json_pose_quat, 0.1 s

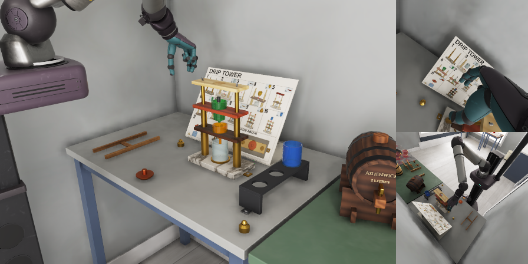R 552 92 301, -2 -1 -100, 100 7 -2, 68, tips 15 5 124, 23 88 126, 7 88 126, -10 41 66, -22 39 59. Base. Camera -166 -886 526, 58 73 -36, 77 -64 -4
{"arm": {"position": [0.552, 0.092, 0.301], "rotation": [0.005, -0.681, -0.732, 0.008], "gripper": 0.068, "thumb": [0.015, 0.005, 0.124], "index": [0.023, 0.088, 0.126], "middle": [0.007, 0.088, 0.126], "ring": [-0.010, 0.041, 0.066], "little": [-0.022, 0.039, 0.059]}, "base": [0.000, 0.000, 0.000]}

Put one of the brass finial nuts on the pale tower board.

{"arm": {"position": [0.551, 0.120, 0.285], "rotation": [0.003, -0.677, -0.736, 0.003], "thumb": [0.015, 0.005, 0.125], "ring": [-0.010, 0.041, 0.065], "little": [-0.021, 0.040, 0.059]}}
